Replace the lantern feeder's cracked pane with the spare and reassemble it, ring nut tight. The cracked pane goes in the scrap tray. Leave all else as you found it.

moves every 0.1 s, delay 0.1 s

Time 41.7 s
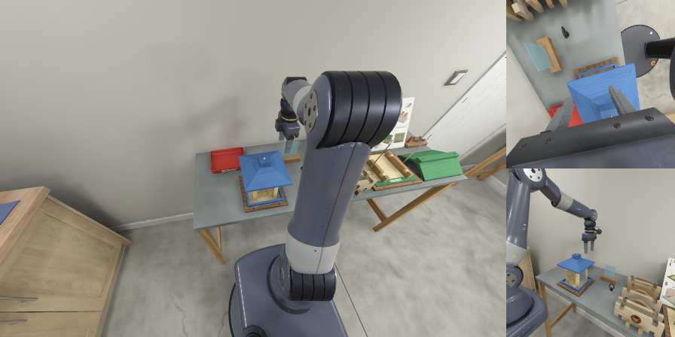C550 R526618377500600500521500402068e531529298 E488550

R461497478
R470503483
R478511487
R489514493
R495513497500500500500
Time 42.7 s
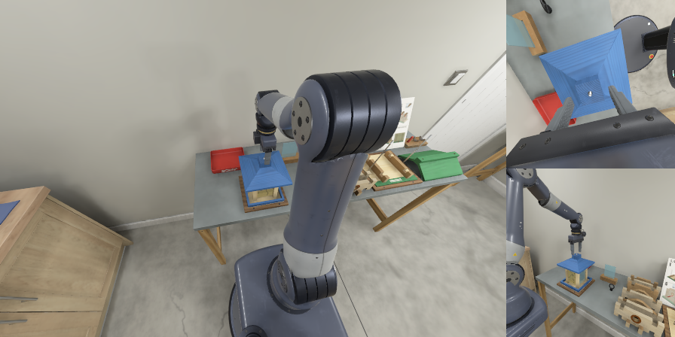C550 R511623368500600500521500402068e527528294 E488550

R501499499
hold
hold
hold
R501500500
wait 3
R501510499
R501519499
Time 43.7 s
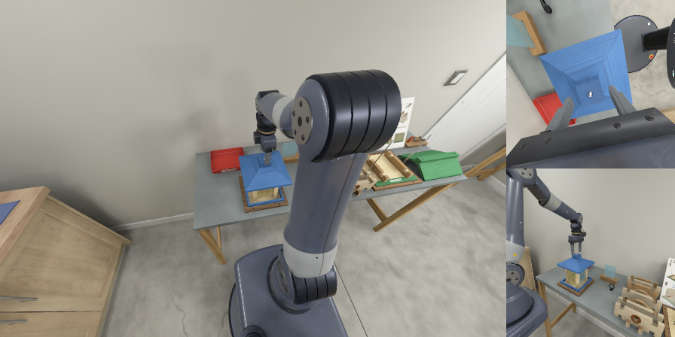C550 R511624369500600500521500402068e527528295 E488550

R501520500
R501514500
R501508499
hold
R500499500
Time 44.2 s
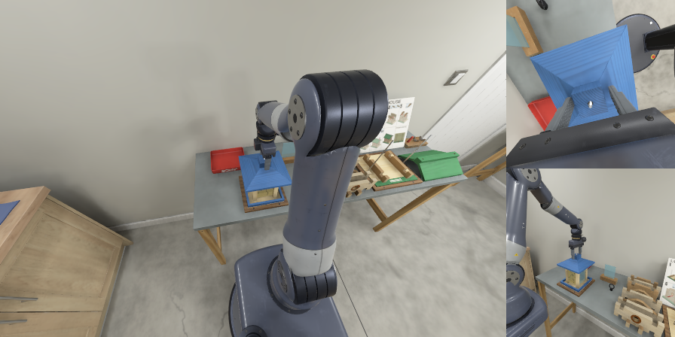C550 R512632368500600500521500402068e527530298 E488550

R500499500500500500460
R500499499500500500460
R501499499500500500460
R501499499500500500460
R501500500500500500460
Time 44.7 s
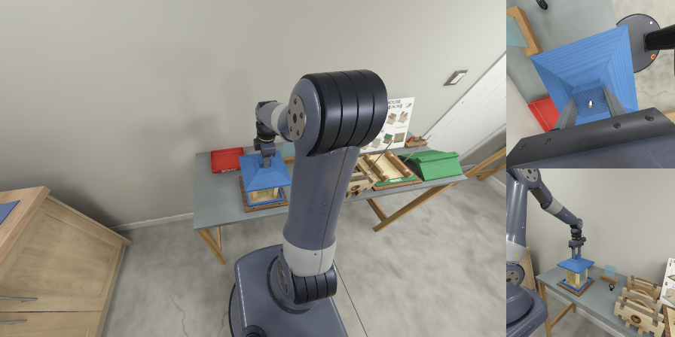C550 R512631368500600500521500402048e527529298 E488550

R501500500500500500490
R501500500500500500490
R500500500500500500490
hold
hold
R501500499
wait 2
R501486499
R500472499
R500458500
